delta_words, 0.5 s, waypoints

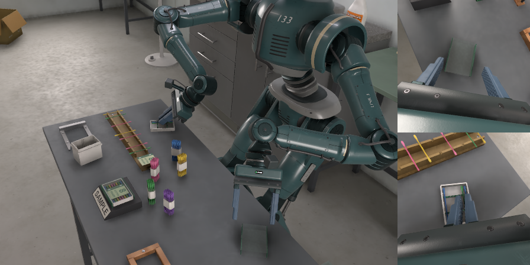R -105 710 1125, -67 73 16, -11 -31 94, 7. L 149 684 656, -10 77 -63, -99 -3 12, 78. Base. Camera 734, 1 56 83, 100 -3 0

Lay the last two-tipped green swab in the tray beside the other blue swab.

R left 4 up 15 near 10 tipnear 1 ccw 1 tipright 1 open 2 L right 0 B500500500
